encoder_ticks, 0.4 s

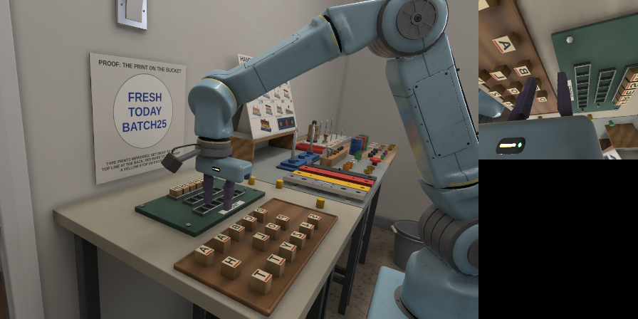R joints -32 23 -5 100 -16 67 97, 490 229 68, 0 0 -100, 100 0 0, 35. Torso joints 332. Camera 170 663 291, 50 -83 -25, -84 -53 8
1684,2309,1986,3182,1868,2813,3155,35,332

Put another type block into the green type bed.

1584,2221,2004,3321,1874,2752,3292,35,332
